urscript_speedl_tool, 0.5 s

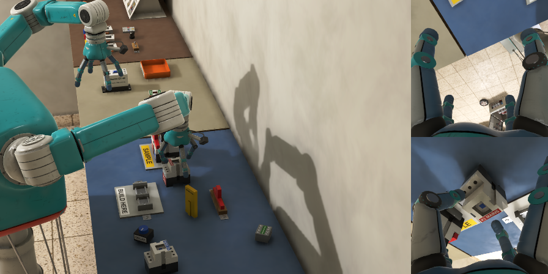R -85 1073 1718, -5 99 16, -95 0 -31, 56, tips 0 -35 123, 94 0 111, 0 35 123, -94 0 111. L -331 869 1861, 0 100 0, 53 0 -85, 126, tips 0 73 123, 73 0 123, 0 -73 123, -73 0 123. Base. Camera 1162, 0 50 86, 100 0 0

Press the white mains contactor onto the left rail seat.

speedl(in_tool([0.004, 0.008, 0.037, 0.00, 0.00, 0.00]), a=5) # right
rq_move(206) # right
set_thumb([0.000, 0.043, -0.013]) # right
set_index([-0.005, 0.000, 0.007]) # right
set_middle([0.000, -0.060, -0.020]) # right
set_ring([0.005, 0.000, 0.007]) # right
speedl(in_tool([0.000, 0.000, 0.000, 0.00, 0.00, 0.00]), a=5) # left
rq_move(0) # left
set_thumb([0.000, 0.000, 0.000]) # left
set_index([0.000, 0.000, 0.000]) # left
set_middle([0.000, 0.000, 0.000]) # left
set_ring([0.000, 0.000, 0.000]) # left
set_base([0.000, 0.000, 0.000])
